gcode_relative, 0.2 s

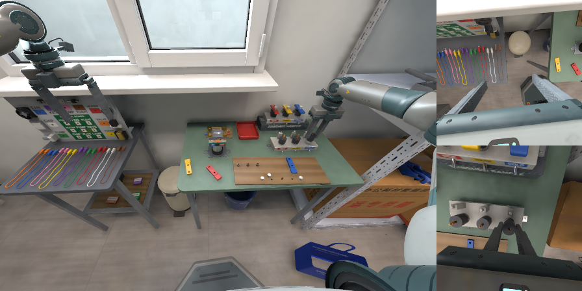R 654 -572 82, 0 0 -100, -12 -99 0, 35. L 626 394 293, 0 0 -100, 0 -100 0, 128. Base. Camera 136 -10 587, 70 -8 -71, -12 -99 0

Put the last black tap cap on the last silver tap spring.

T1 G91 G1 X0.0 Y0.0 Z-2.0 A0.0 B0.0 C0.0 S29.2
